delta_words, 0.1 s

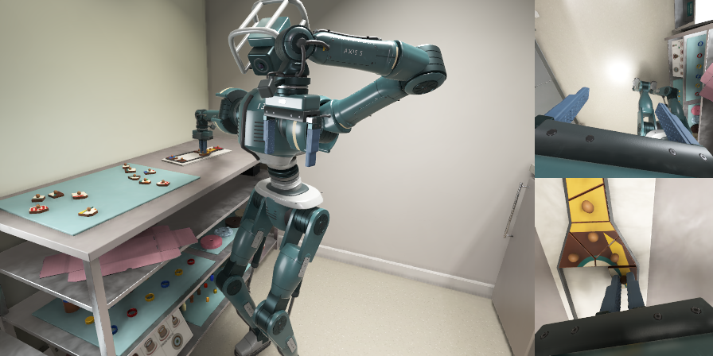R -362 436 1733, 0 100 -1, 93 0 -38, 11. L 48 156 614, 0 100 0, -65 0 76, 110. Base. Camera 1335, 1 32 95, 100 -3 0

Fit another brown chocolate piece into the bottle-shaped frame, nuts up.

R right 1 down 3 close 2 L right 0 B500500500
